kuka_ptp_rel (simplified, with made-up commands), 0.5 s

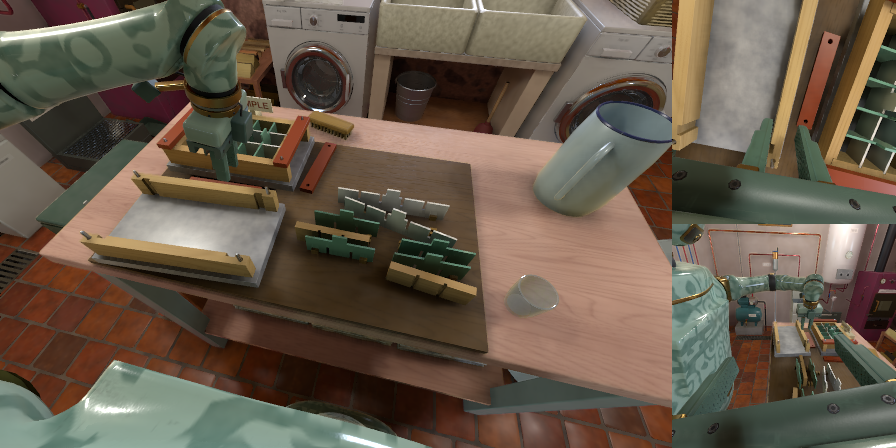R joints 34 36 27 129 -88 111 -70, 327 -225 342, 4 99 -13, 97 -1 25, 110. L joints 100 52 -86 110 -142 132 103, 465 284 136, -1 20 -98, 100 7 0, 27. Torso joints 295. Base. Camera 155 16 461, 58 13 -81, 22 -97 0

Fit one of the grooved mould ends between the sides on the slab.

L: PTP_REL {A1 0.79, A2 -0.06, A3 -0.01, A4 -0.02, A5 0.18, A6 0.72, A7 -0.43}
